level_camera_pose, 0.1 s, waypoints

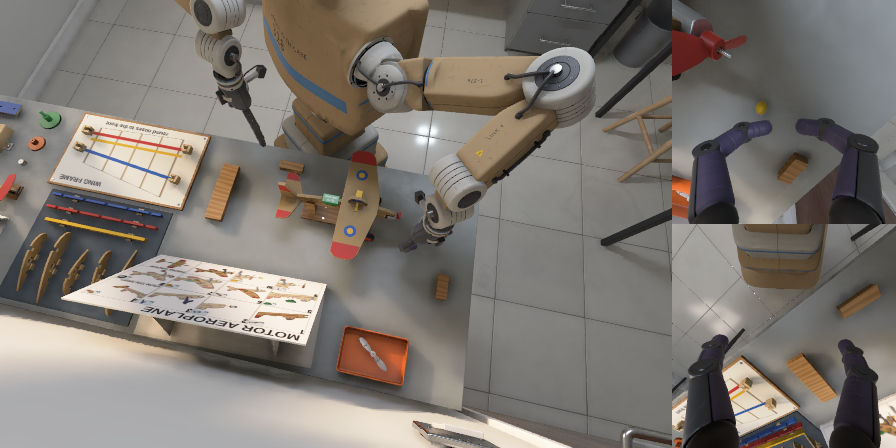R -228 778 568, 0 100 0, 60 0 -80, 126, tips 0 -74 146, 0 74 147. L 208 847 262, 0 100 0, 94 0 35, 24, tips 0 20 130, 0 -20 130. Base. Camera 880, 0 94 35, 100 0 0
R443695392500600500560500420126t500500500i500500500 L552712315500600500594500535024t500500500i500500500 B500500500

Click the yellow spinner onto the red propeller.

L549712315500600500599500510025t500500501
